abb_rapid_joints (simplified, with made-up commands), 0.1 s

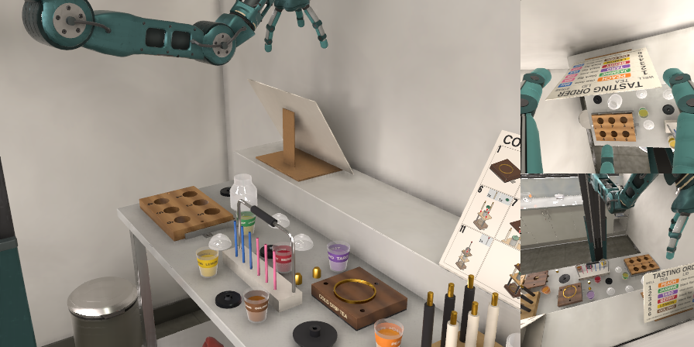R joints -7 70 65 32 -83 150, 738 168 496, 27 20 -94, -62 -71 -33, 148, tips 0 -84 153, 73 42 153, -73 42 153. Torso joints 781. Base. Camera -164 -1163 736, 47 81 -36, 86 -51 -3
MoveAbsJ [-7.5,70.3,65.3,32.1,-83.0,149.6], v10, fine, tool0;
g_MoveTo 147.8;
Set_thumb [0.0,-84.2,152.5];
Set_index [72.7,42.0,152.6];
Set_middle [-72.7,42.0,152.6];
Set_torso [780.7];
Set_base [0.0,0.0,0.0];

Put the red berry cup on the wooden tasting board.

MoveAbsJ [-7.6,69.9,66.4,32.0,-83.4,149.9], v50, fine, tool0;
Set_base [-1.3,0.0,0.0];
